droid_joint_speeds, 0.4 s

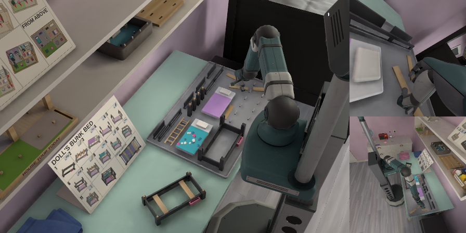R joints 67 73 87 -17 -13, 304 -557 17, -12 -8 -99, 55 -83 0, 22, tips 16 21 106, 17 73 107, 7 44 75. Torso joints 757. Base. Camera 63 990 1508, 25 -61 -75, -93 -36 -1

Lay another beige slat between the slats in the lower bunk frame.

[0.00, 0.09, -0.07, -0.02, 0.00, 0.77, 0.000, 0.000, 0.000, 0.000, 0.000, 0.000, 0.000, 0.000, 0.000, 0.000, 0.000, 0.000, 0.000]
